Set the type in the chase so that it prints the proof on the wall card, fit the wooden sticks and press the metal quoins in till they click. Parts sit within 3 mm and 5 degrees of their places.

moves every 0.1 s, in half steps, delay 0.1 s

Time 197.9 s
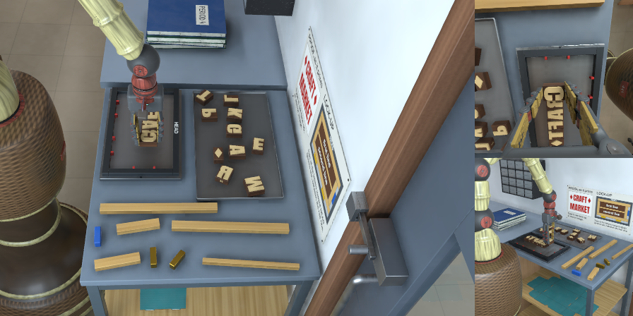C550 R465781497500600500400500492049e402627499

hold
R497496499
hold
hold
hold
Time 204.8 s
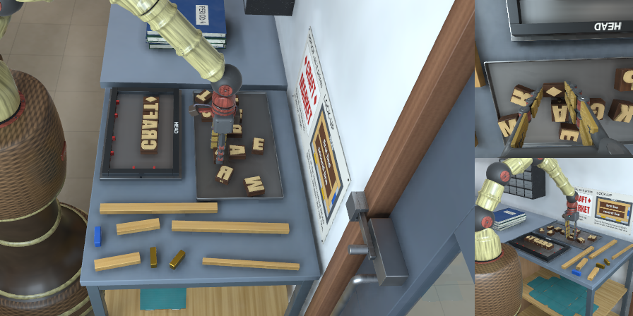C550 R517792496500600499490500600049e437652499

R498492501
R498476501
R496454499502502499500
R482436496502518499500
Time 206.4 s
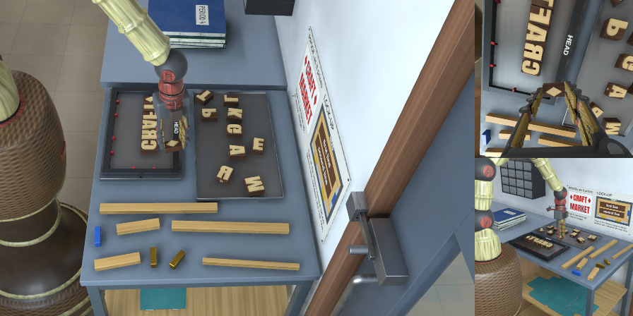C550 R479779491500600500597500524049e407629497

R439508490500522500500
R459506493
R475504496499502503500
R487500498
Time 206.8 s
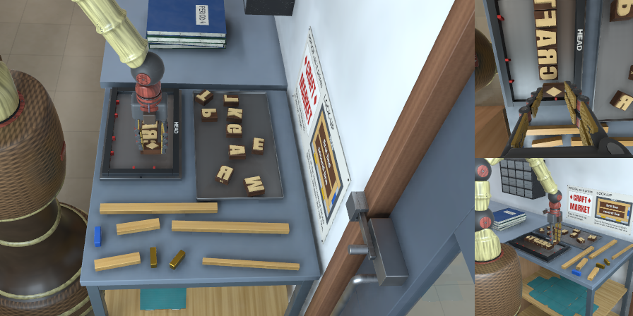C550 R468781489500600500600500509049e403628496

R491500499
hold
hold
hold
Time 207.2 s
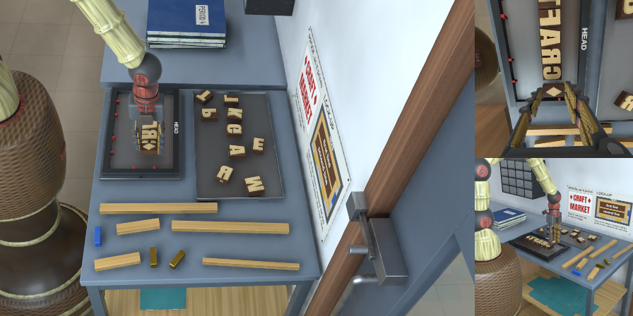C550 R467781489499600500600501509049e403628496

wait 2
R496510499
R496524499
R494532502
R494530502
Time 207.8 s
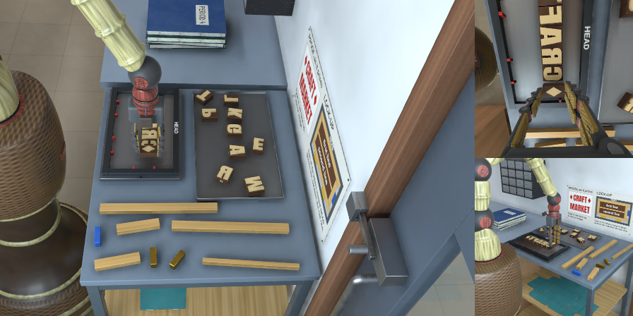C550 R466785489499600500600501509049e405629496

R495524504
R495516504501502497500
hold
hold
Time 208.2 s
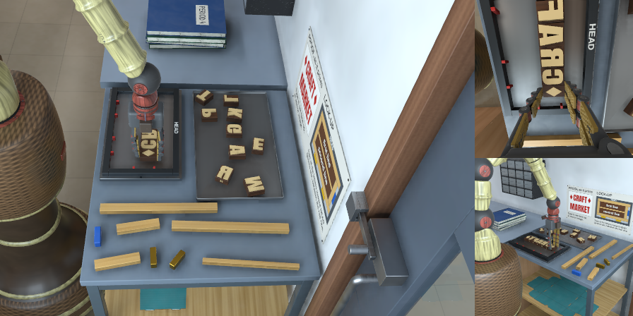C550 R466790490500600500600500508049e408632496

R497498499
hold
R497498499500500500510
R497498499500500500508
hold
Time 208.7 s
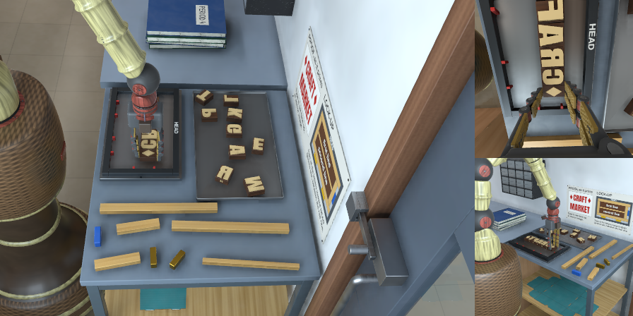C550 R465790490500600500600500508049e408632496

hold
hold
hold
R498494501
R498476501
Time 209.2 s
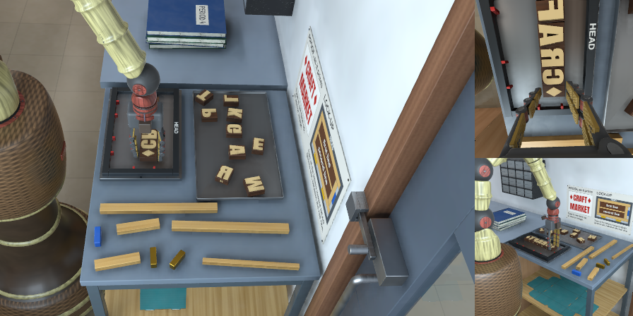C550 R465790490500600500600500508057e408632496

R501456504500498500500
R513444523500488500500
R528448549500478500500
R548466580500466500500
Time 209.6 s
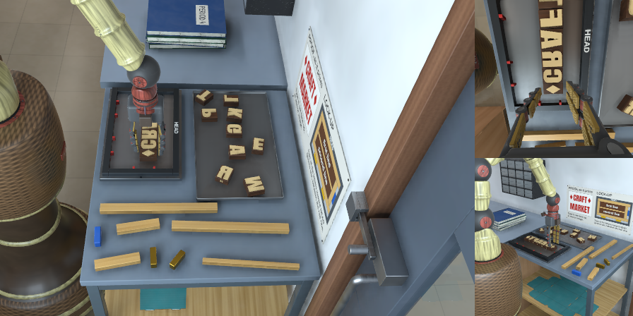C550 R466783492500600500599500511057e404628497

R561486599500458500500
R567498608500454500500
R567498608500452500500
R565496608502452499500
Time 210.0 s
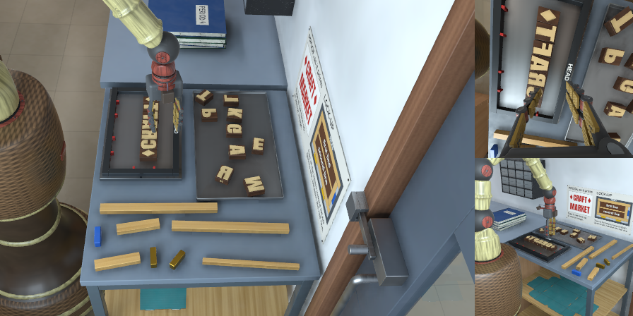C550 R478779511500600499593501538057e408630506

R564496607502454499500
R563498605502454499500
R565498602502456499500
R557504594504462499500
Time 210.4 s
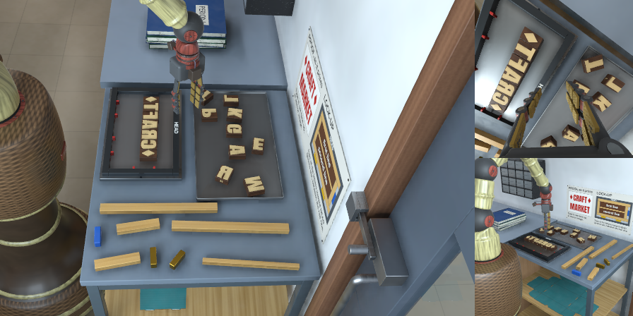C550 R492779533499600498575501566057e417636516

R551508583504472499500
R538514563502484499500
R530514547
R517512528
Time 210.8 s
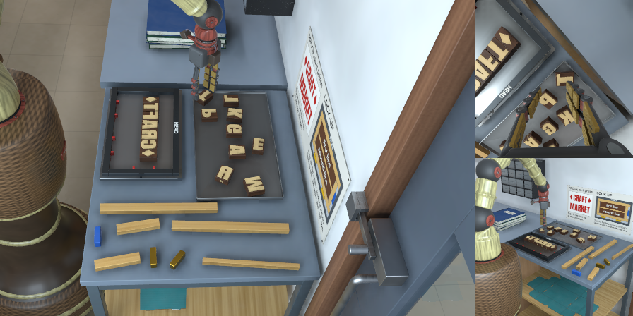C550 R502781551499600499560501580057e425643525

R510506516
R505502507
R503498503
R500498500502498499500
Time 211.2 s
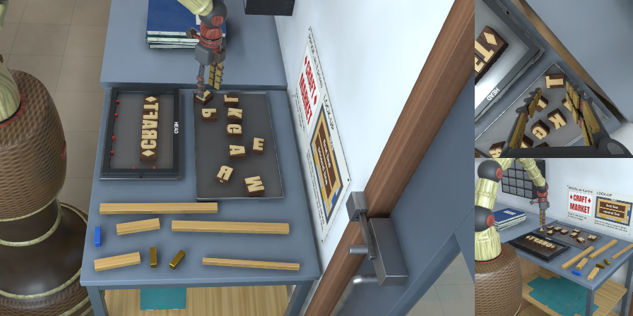C550 R505783556500600499560501580057e428646528

hold
hold
hold
R487512505
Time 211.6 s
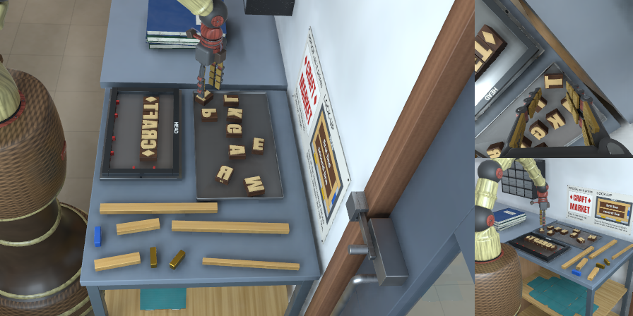C550 R506783556500600500559500581057e428646528

R478526510
R480536509
R492532503
R497520499
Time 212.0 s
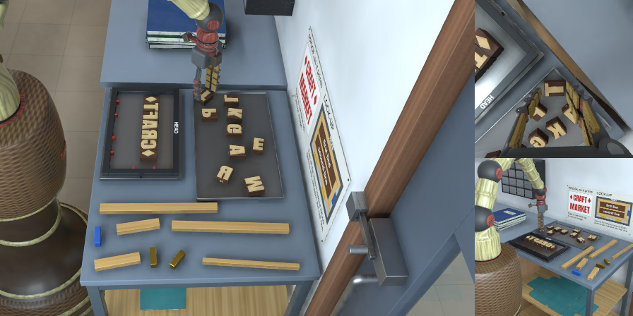C550 R503790558499600500559501581057e429649530

hold
hold
hold
hold
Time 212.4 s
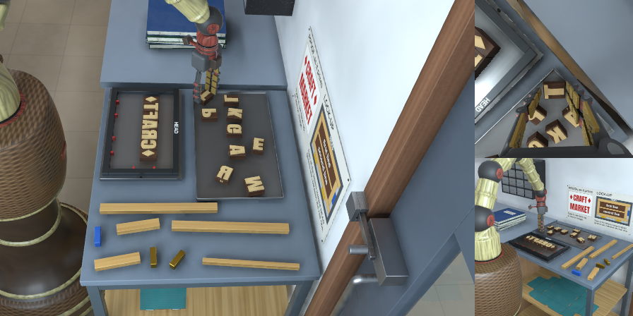C550 R503791558500600500559500581057e430650530

hold
R499496498500500500483
hold
hold
hold
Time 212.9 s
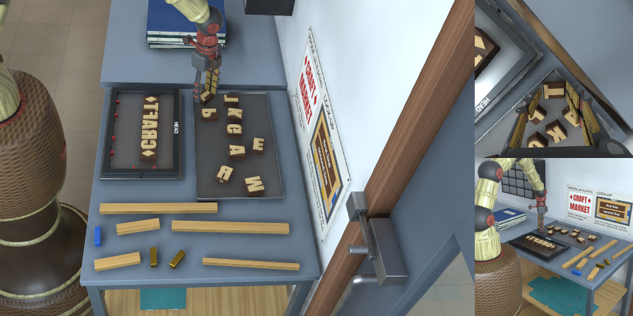C550 R503791558500600500559500581057e430650530

hold
hold
hold
hold
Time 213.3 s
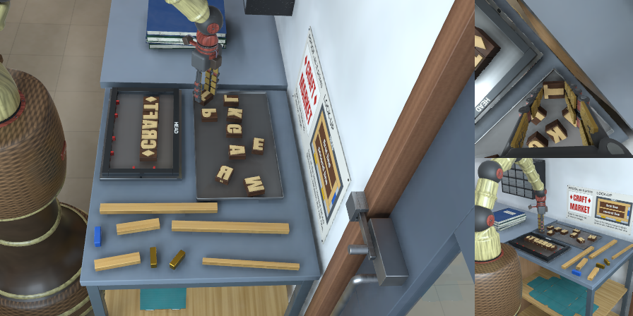C550 R503791558500600500559500581049e430650530

R497486497
R497464497
R490440495500488500500
R474428492500468500500
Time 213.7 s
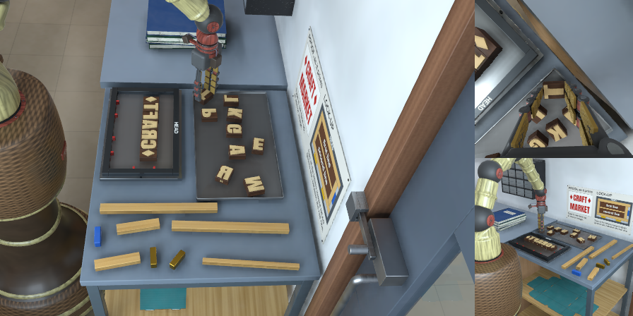C550 R503789558500600500559500581049e428648529

R455440488500448500500
R446464486500432500500
R439486484499422503500
R437496484499418503500
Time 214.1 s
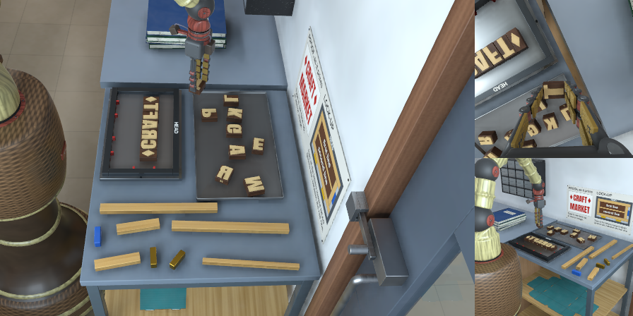C550 R494777555501600500522500598049e418638526

R437498484500418500500
R437498484500418500500
R434496483500418500500
R434498483499418503500
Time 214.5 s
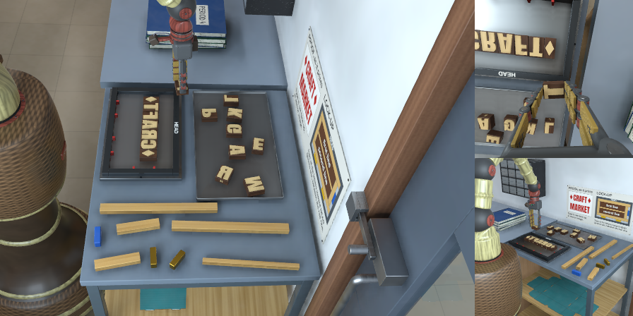C550 R483777553501600500471500596049e412634524

R436496483499418503500
R436498483499418503500
R437498484500418500500
R437496484500418500500
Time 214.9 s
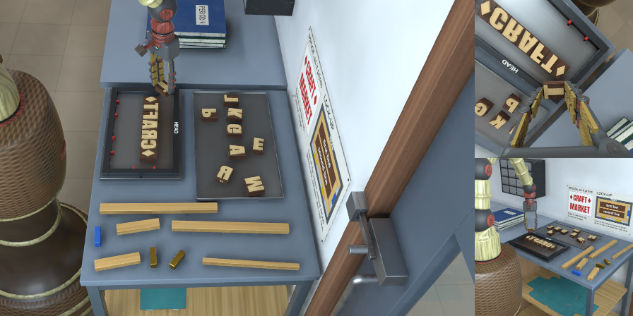C550 R470777550500600500423500563049e404629522

R432498482500420500500
R425502480501424502500
R425506480501438502500
R430508483501460502500
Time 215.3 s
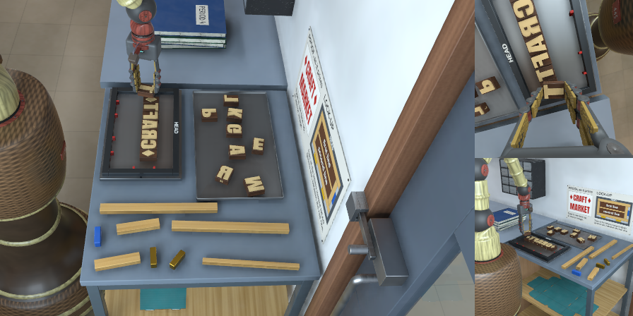C550 R456778547501600500401501511049e395626520

R446510486500480500500
R464506489
R481502494
R488500496
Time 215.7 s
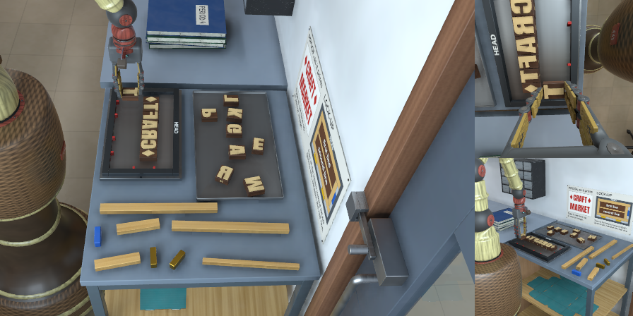C550 R445780544501600500400501492049e390624518

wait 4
R497498499
hold
hold
hold
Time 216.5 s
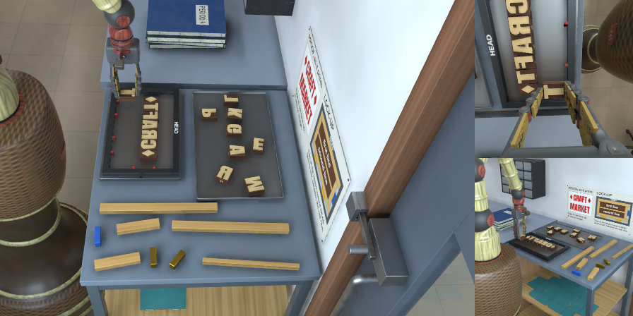C550 R443780544500600500400500492049e389624518

R499516496
R499536496
R497542497
R499530498500498500500
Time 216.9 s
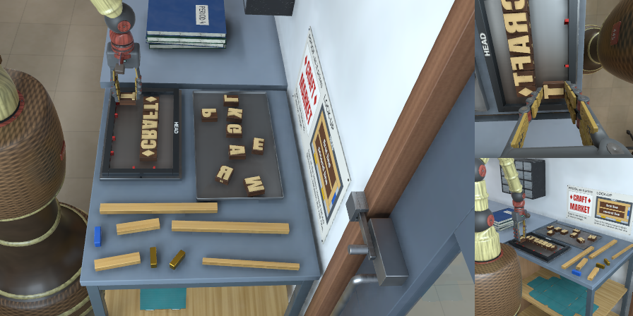C550 R443786543500600500400500492049e392626519

R497516497
hold
R497498499
hold
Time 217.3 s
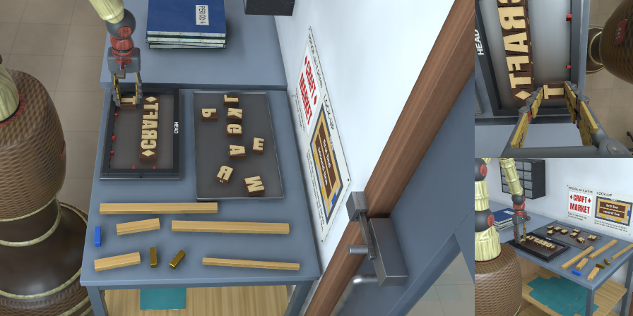C550 R443789543500600500400500491049e395628521

R497498499500500500510
R499498498500500500508
hold
hold
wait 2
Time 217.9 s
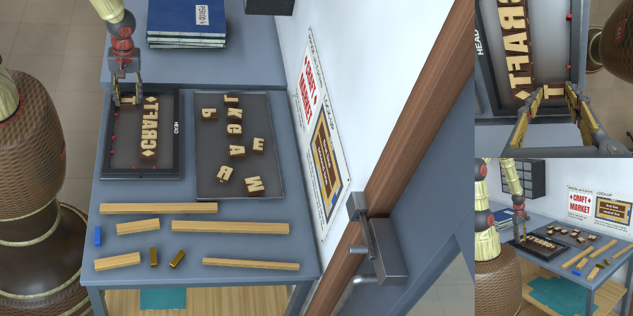C550 R443789543500600500400500491054e396628521

R497492499
R497474499
R503452497500504500500
R528440488500516500500
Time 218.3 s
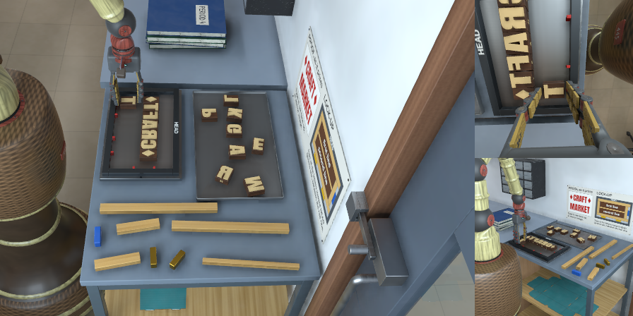C550 R443787544500600500400500491057e394627520

R558442477500532500500
R596462465500550500500
R619484459500562500500
R629498456500566500500
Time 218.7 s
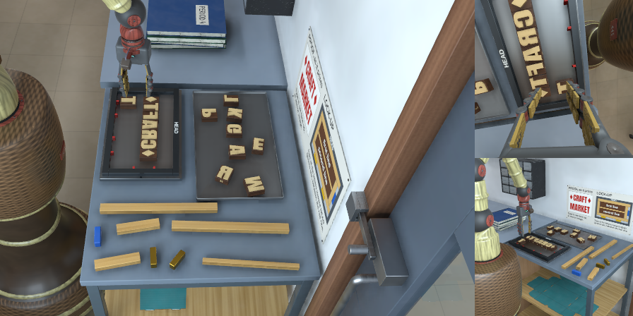C550 R455777540500600500401500512057e394625516

R630498455499568498500
R628498454499568498500
R625496453499568498500
R625496453497568499500
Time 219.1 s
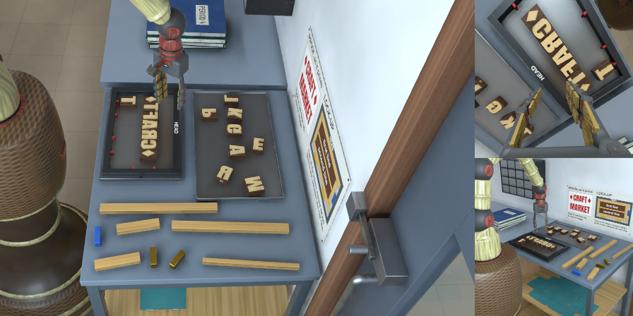C550 R482777531499600501418499557057e410631514

R628498454497568499500
R629498456499568496500
R630498455499568496500
R628496454499568496500
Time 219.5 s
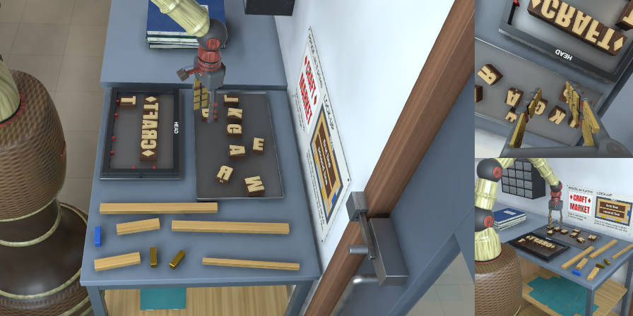C550 R512777521499600500459499591057e430644510

R626500454499566498500
R617504458499558498500
R605514462499544496500
R583522470499528496500
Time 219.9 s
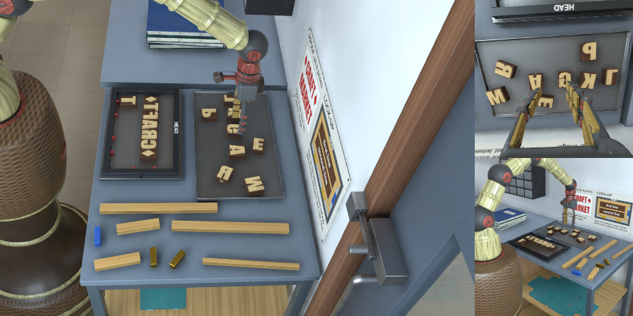C550 R534777513498600500498500600057e442656507

R560524478
R538520486501504497500
R523512492
R509506495
